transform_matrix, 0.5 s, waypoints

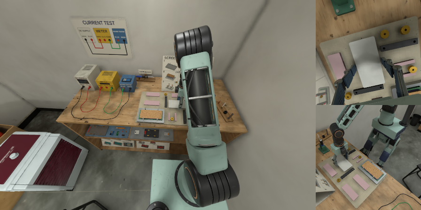R 551 -9 35, 1 0 -100, -100 1 -1, 90. Base. Camera -4 138 690, 63 3 -78, 4 -100 0
matrix: -0.014 -1.000 0.006 0.551 -1.000 0.014 0.002 -0.009 -0.003 -0.006 -1.000 0.035; gripper: 0.090
base: 0.000 0.000 0.000

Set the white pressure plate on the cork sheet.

matrix: -0.023 -1.000 0.006 0.551 -1.000 0.023 0.002 -0.010 -0.003 -0.006 -1.000 0.035; gripper: 0.072
